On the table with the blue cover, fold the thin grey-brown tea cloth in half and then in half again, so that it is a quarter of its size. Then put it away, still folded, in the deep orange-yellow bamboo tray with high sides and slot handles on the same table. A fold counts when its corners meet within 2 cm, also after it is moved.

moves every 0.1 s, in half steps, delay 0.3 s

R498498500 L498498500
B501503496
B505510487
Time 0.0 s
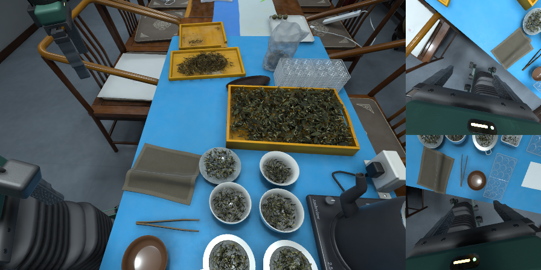C553 R437586262500600500536500407110e372480239 L413581367500600500537500407110e347484336

B510519474
B516528461
B520537450
R498496510 L498500510 B524544441
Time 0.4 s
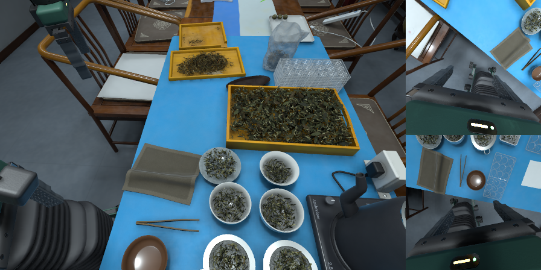C553 R437586261500600501533501405110e371480241 L418581367500600501533501406110e351484340

B528548434
B530551429
B531553425
B532553425
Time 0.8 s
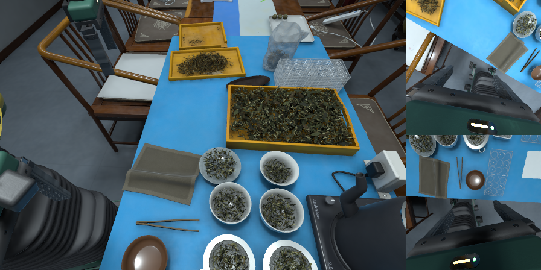C553 R437586264500600500516500401110e369480255 L436581371500600500516500401110e366484355

B531552427
B529549432
B525544438
B521538447
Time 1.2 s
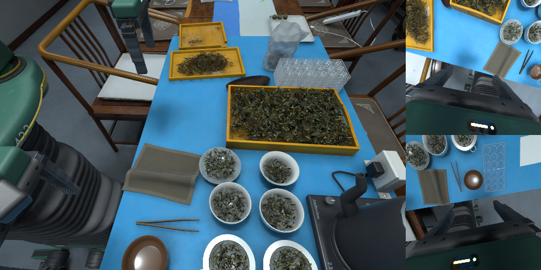C553 R437586265500600500493500400110e369480271 L461581370500600500493500400110e388484370

B517531458
B512522470
B507513482
hold
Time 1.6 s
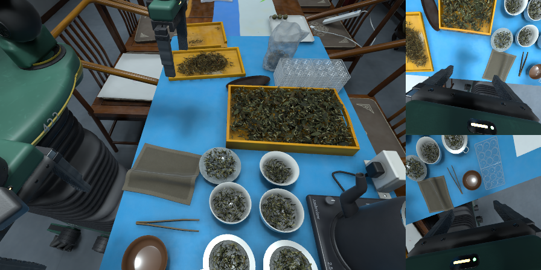C553 R438586267500600500477500403110e371480284 L479581366500600500477500403110e407484378

hold
hold
hold
hold
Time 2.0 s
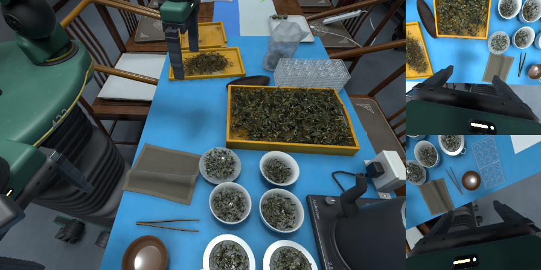C553 R438586266500600500474500404110e372480286 L482581364500600500474500403110e410484378

hold
hold
hold
hold
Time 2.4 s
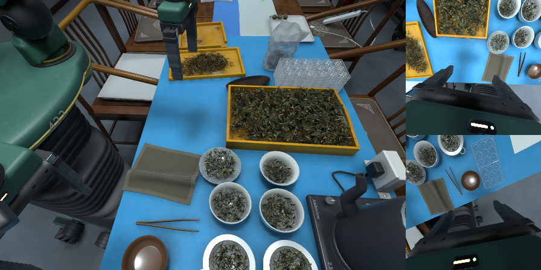C553 R438586266500600500474500403110e372480286 L482581364500600500474500403110e410484379

hold
hold
hold
Le504502513
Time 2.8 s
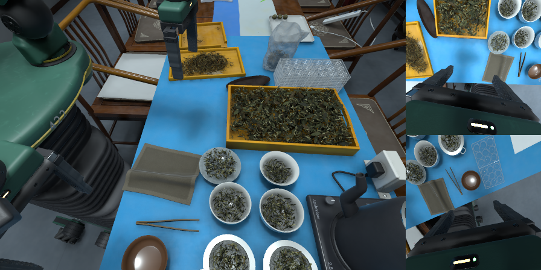C553 R438586266500600500474500403110e372480286 L482581364500600500474500403110e410484379

hold
Le506500520
R503500505500500500460 L493500495500500500460
R515506515500500500460 L479506480500500500460
R531516528500500500460 L463514458500500500460
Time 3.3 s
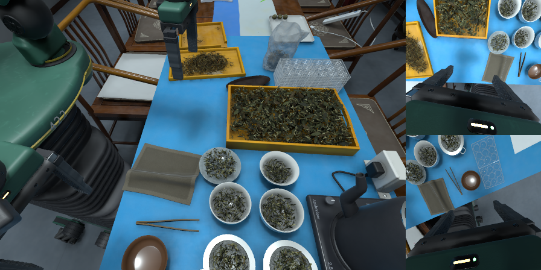C553 R438586266500600500474500403110e372480286 L482581364500600500474500403110e411484381

R547528540502500498460 L445526436502500500460
R556536549502500498460 L433536424502500498461
R559542552502500498471 L430542419
R557548552502498498500 L432546422502500500500
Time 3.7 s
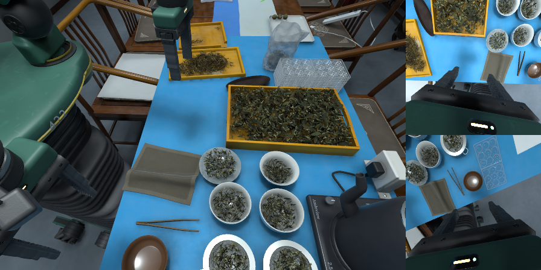C553 R443589270500600500474500403070e379482286 L477584359500600500474500403066e408483380

R556552549 L433550424502500500500
R556556547503500496500 L435554426
R553558545 L436560429500498500500e522514472
R547562544503500496500 L440564431e529518465
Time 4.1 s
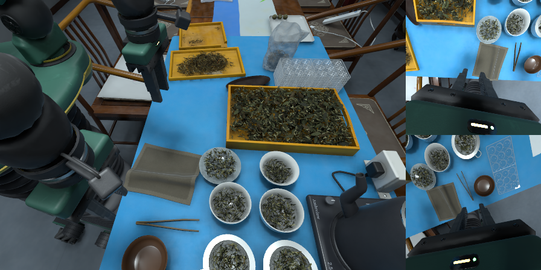C553 R456599281500600502475502403034e393488287 L462593342500600503474503403034e406483375

R545566541 L441568434502500498500e533524453
R542570537502500498500 L445574436e533530443
R538574534504500499500 L448580441
R533578529 L451584446500498500500
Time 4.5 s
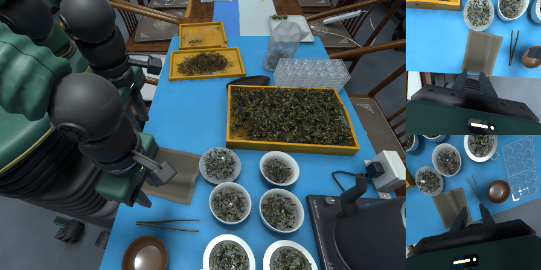C553 R467612290500600503475503403034e406497289 L449607328501600504475504403034e412487367

R528580524503498496500 L456588451
R523580519 L465592461500500498500e537558434
R516576513503500496500 L475588473500500498500e545564447
R508566510 L483578482e544560462
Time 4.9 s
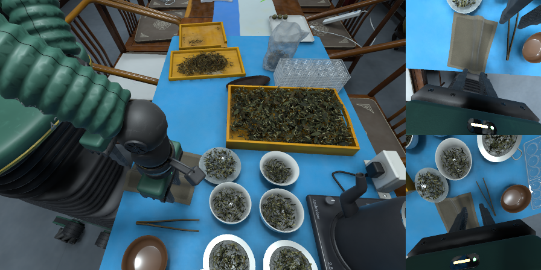C553 R475628296500600505475505403034e418509291 L439625315501600506475506403034e417496352

R503550505 L490562490500500500500e532550472
R499532504 L494540497e516534479
R498514502 L496516499e506516489
L498502502e502504498
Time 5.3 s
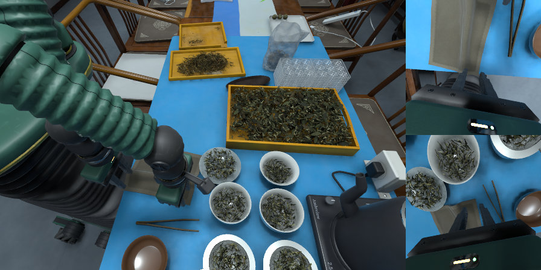C553 R478644299501600507475507403034e424519291 L434643310501600507476507403034e425508342

Le502500500
hold
hold
hold
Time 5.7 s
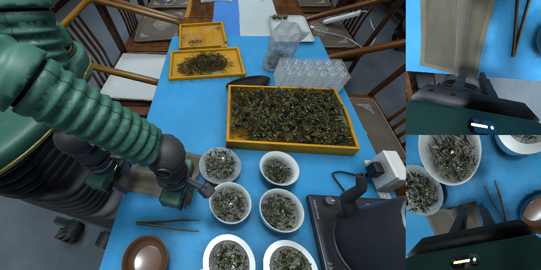C553 R478647299502600507475507403034e425520291 L433647310501600507476507403034e426510341

R500496502
R498494502 L498494502
R498494502
hold
hold
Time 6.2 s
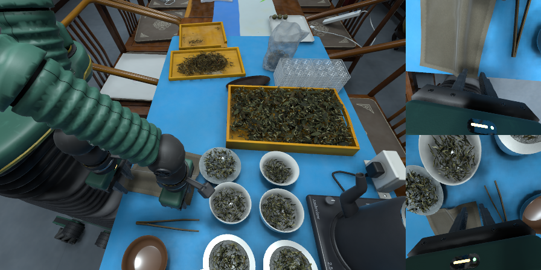C553 R478647299502600507475507403034e425520291 L433647310501600507476507403034e426510341

R498500502
R498504502 L500504502
R497506504 L500508502500502498500e508510500
R498508502500502500500 L498510502
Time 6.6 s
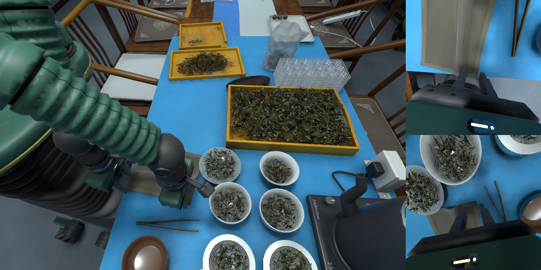C553 R478647299502600507475507403034e425520291 L433647310501600507476507403034e426509341

R498508502 L498510502
R500508502 L498510502
R500510502 L498508502
R498510500 L498508502e514512501
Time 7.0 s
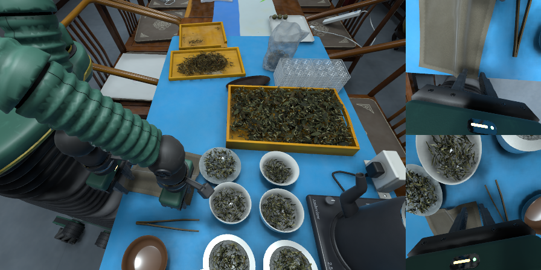C553 R478649299502600507474507404034e426521291 L433649310502600507475507404034e427511340

R498508500 L500510500e516512503
R498508502 L500510502
R498510502 L498510500
R498494502 L498498502
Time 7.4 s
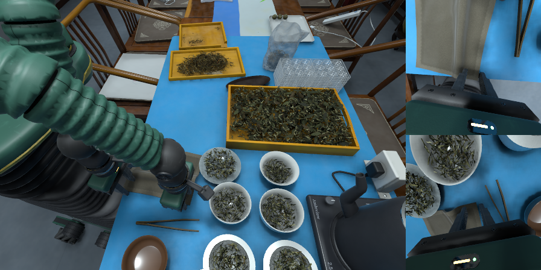C553 R478652299502600507474507404034e427523291 L433652310502600507475507404034e428513340

L500496502
R500498502
hold
hold
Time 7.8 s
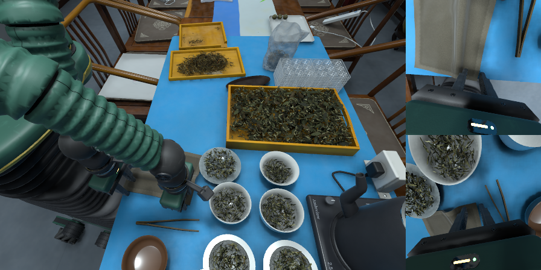C553 R478652299502600507474507404034e427523291 L433652310502600507475507404034e428514340

hold
L500500500
R498500502500500500466 L498502502500500500490
L498500502500500500490
L498500502500500500490
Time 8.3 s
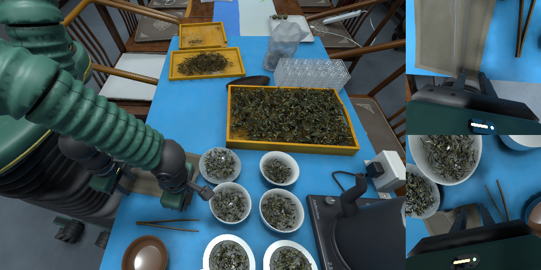C553 R478652299502600507474507404034e427523291 L433652310502600507475507404034e428514340

L500500500498500500490
R498502498 L500500498498500500490
L498500498500500502493
L498500498500500502494
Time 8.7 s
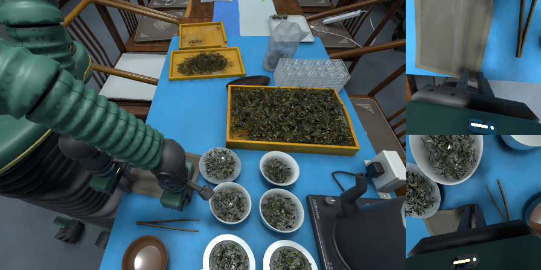C553 R478652300502600507475507404005e427523291 L433652310502600507475508404016e428514339

hold
hold
hold
hold
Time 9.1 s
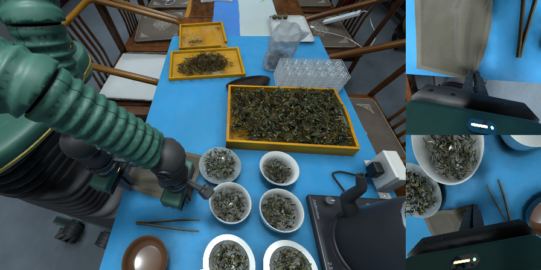C553 R478651300502600507474507404004e427523291 L433652310502600507475507404006e429514340

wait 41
R493498497 L494496499
R488494498 L490490500
R484492499 L484488501
R481490502 L481490504
R481492504 L481492504
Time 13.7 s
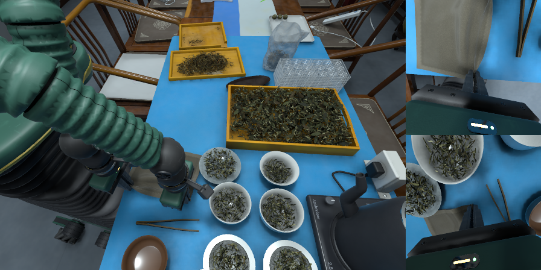C553 R477651300502600507474507404004e426522291 L433651310502600507475507403006e428513340

R481494504 L483494505e498496502
R487496504 L487496504e506500503
R491496504 L491498502e507502503
R495498503 Le506502503
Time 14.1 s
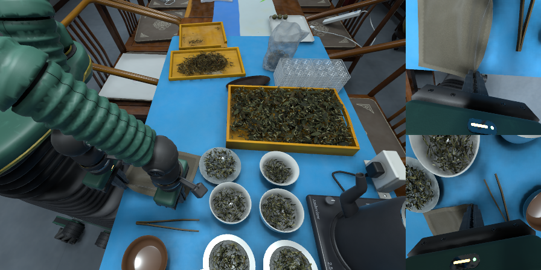C553 R474650300502600507474507404004e425519292 L429650311502600507475507403006e426511340

L496498501
hold
L498498502
hold
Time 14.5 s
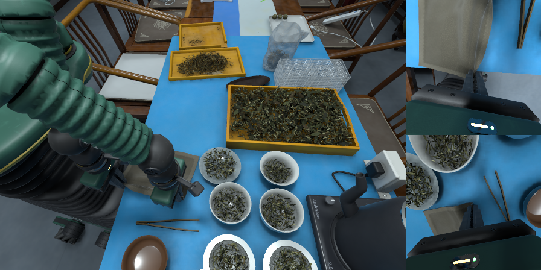C553 R473650301502600507474507404004e424519292 L428650311501600507475507403006e427511340

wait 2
Re501502482
Re503504464
Re502506456
Re502508456
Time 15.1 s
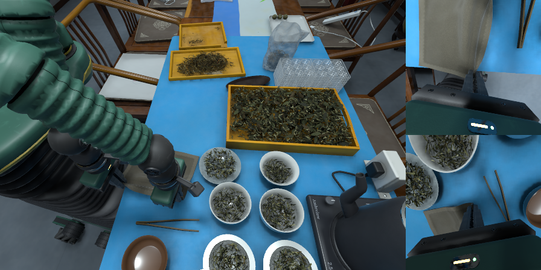C553 R473650301502600507474507404004e424519291 L428650311501600507475507403006e427511340

Re502510456
R499486504498500500500e500504467 L499486506498500500500
R503462515494500501500 L503462517494500501500
R507444528489500502500 L508442530489502502500
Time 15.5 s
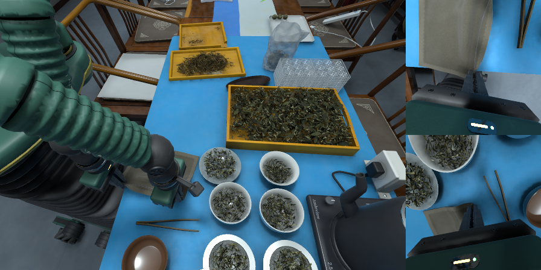C553 R472650301502600507474507404004e425520282 L428650311501600507475507403006e427511340

R510442543487500504500 L513440547487502504500
R514452554487500504500 L515454558487500504500
R519470563487502504500 L520472567487500504500
R520490565487502504500 L521488569487500504500
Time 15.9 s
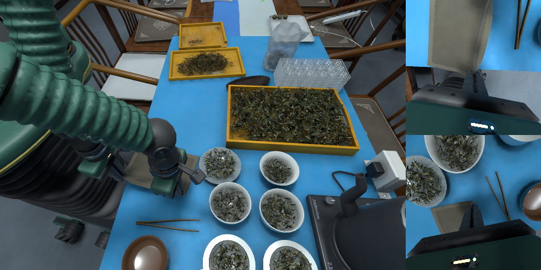C553 R474641305500600501474501403004e423516286 L430640317500600500474500403006e426502351

R519510563485500503500 L521506569487502504500
R517524558487500502500 L519522563489502504500
R514534545487502502500 L516534552491500502500
R510536532489500502500 L511538537491500502500
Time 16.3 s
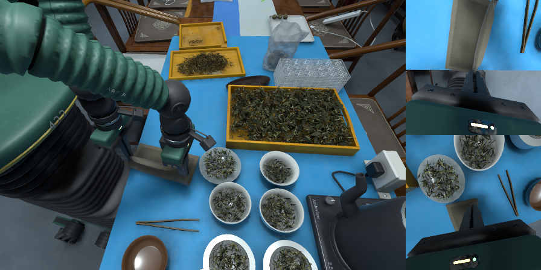C553 R479638318497600491474491404004e425521299 L435638331498600490474490404006e429497366

R504532519492500500500e512548523 L506534522494500501500
R500522508e511534508 L502524513496500501500
R498510502498500500500e506520501 L499510504498500500500
R498500500e502508500
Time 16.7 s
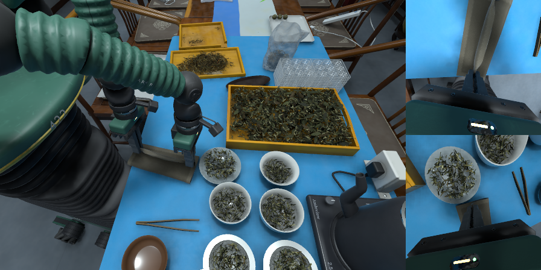C553 R481646326495599484474483405004e428532308 L438645339495599484473483405006e435502369

hold
hold
hold
hold
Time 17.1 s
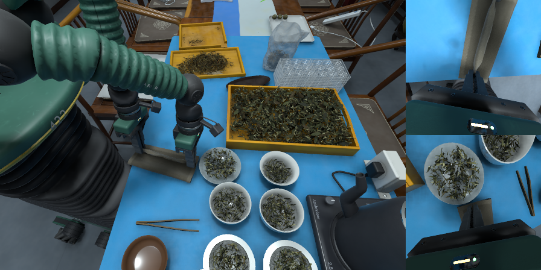C553 R481647327495598483474482405004e429534308 L438647340495598483473482405006e436503368

hold
R498496498 L496498497
L497498495
hold
R496498497
hold
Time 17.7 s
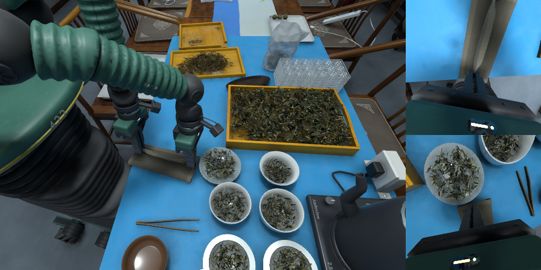C553 R482647326495598483474482405004e429534308 L438647340495598483473482405006e436503367

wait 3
Re507510483
L498498500
R502504513e507522495 L499504504
R507510530 L500510510
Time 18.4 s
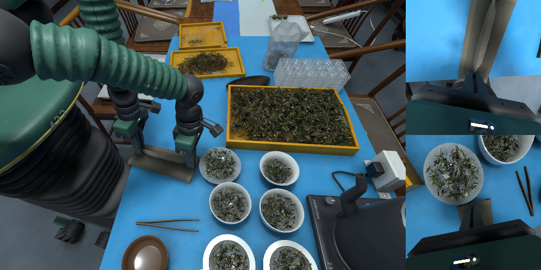C553 R481648326495598483474482405004e429534306 L438647339495598483473482405006e436503367

R505508527 L500510510
R502502513500500500522 L499502506500500500520
R498496500 L498496502
R498490498500500500522 L498492498500500500516
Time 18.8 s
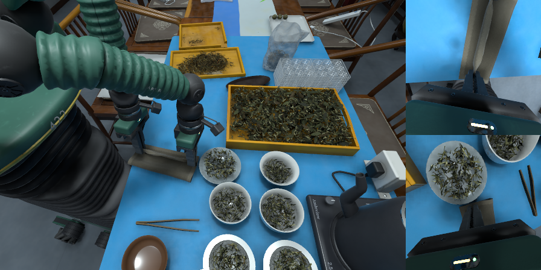C553 R483649330495598483474482405004e430539308 L438649341495598483474482405006e437505367

R499472506 L499474504
R501450515500500498510 L501454515500502498510
R497422506502500498500 L501456516501512496500
R489400484504500499500 L498474508503528494500
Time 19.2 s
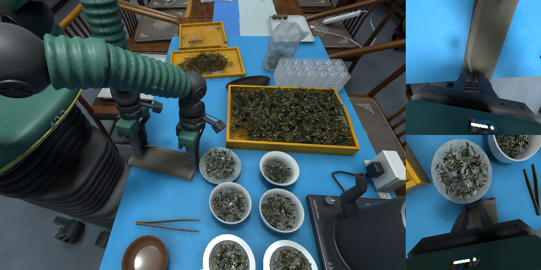C553 R483648331495598483474482405030e430538308 L439648341495598483474482405030e437503370

R478398453508500500500 L494484497505548493500e504500523
R471408429508500500500 L494484491508564489500e503500515
R462424411508500500500 L492488488509572487500
R457436404508500500500 L488494488507576485500
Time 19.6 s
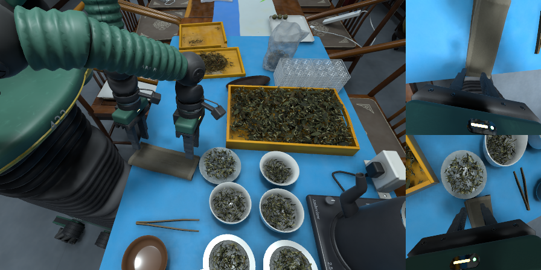C553 R482632330496599485473485405040e425523302 L439641344496599485460484410040e435499379

R455450396506500499500e450434421 L486502487507576485500
R453462393506500499500 L488508488509574485500
R452472389508502500500 L490514490509574487500e503510462
R454478389508502500500 L491514492509574487500e506514469
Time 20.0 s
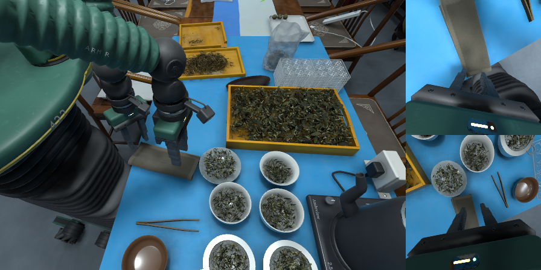C553 R474617312498600491473491404040e415505287 L438639342499600491419494442040e433499375

R455484398506500499500 L493514495507570487500
R459488409506500499500 L496512497507562487500
R467492427 L496510499506550489500
R476494444502500500500 L498508500503538493500
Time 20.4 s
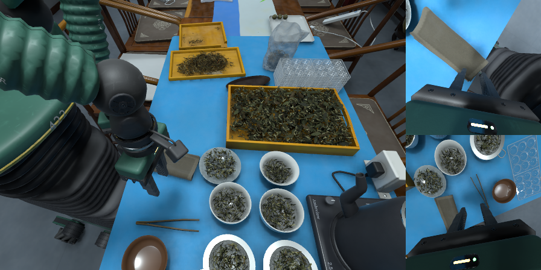C553 R465612290500600497473497404040e403496274 L436643340506600496400505493040e434501368

R486496469 L500504502501522496500
hold
hold
hold
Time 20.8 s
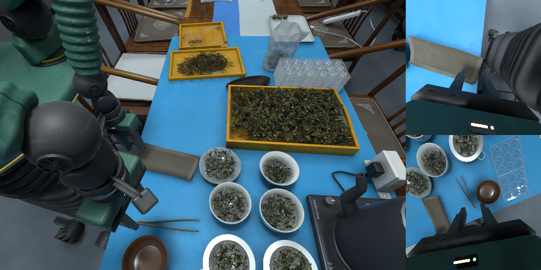C553 R458611276500600500473500404040e397493269 L436645339511599496404511527040e435503366

hold
hold
hold
R499498504
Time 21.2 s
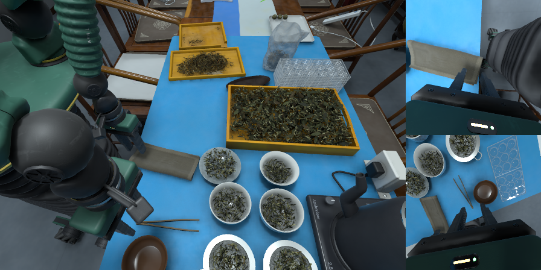C553 R458611275500600499473499404040e397493269 L436645340511599496405512528040e435503366

hold
hold
hold
L498518498500498500500
L499536494500496500500
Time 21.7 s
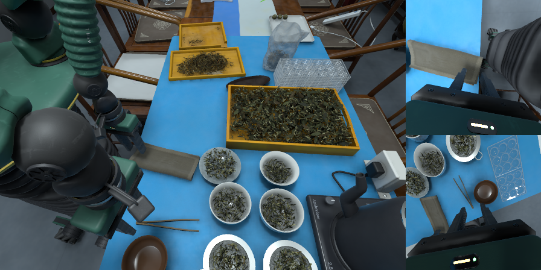C553 R458611275500600499473499404040e397494269 L436645340511599496405512528040e435503366

L499536494
L498522498
L498508502
hold
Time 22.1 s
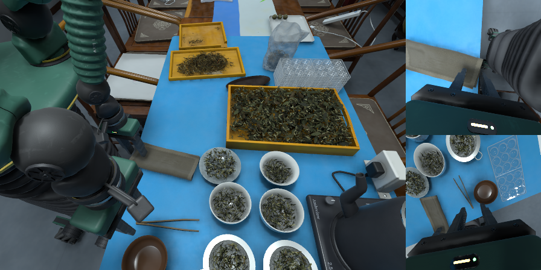C553 R458611275500600499473499404040e397494269 L436651339511599496404511526040e441510365

hold
hold
L498500502501500504500
L498500502503500507490
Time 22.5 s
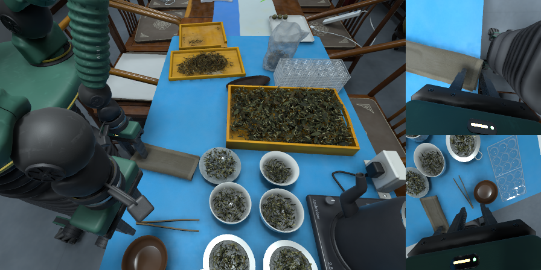C553 R458611275500600499473499404040e397493269 L436652339512599496404512526040e442511365

L502500500
L506500499500500502490
L506502499500500498493
L508504500499500496490
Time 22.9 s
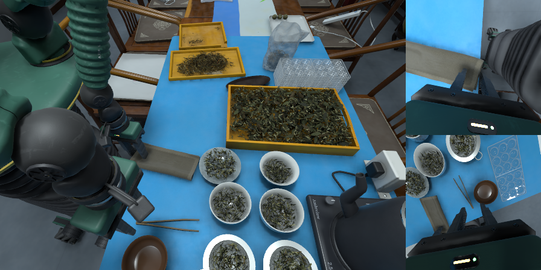C553 R458611275500600499473499404040e397494269 L436652338509600497404510526030e441510364

L506502499
L504502501500500500491
L504504501500500500491
L500504502500500500494
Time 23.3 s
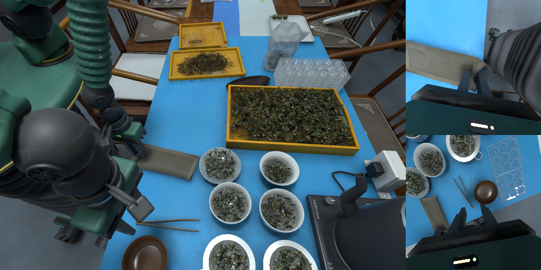C553 R458611275500600499473499404040e397494269 L438652338511599497404512526018e441510364

L500504502500500500495
L502502502502500502500
L507484503503500507500
L514466501504500511500e461460490
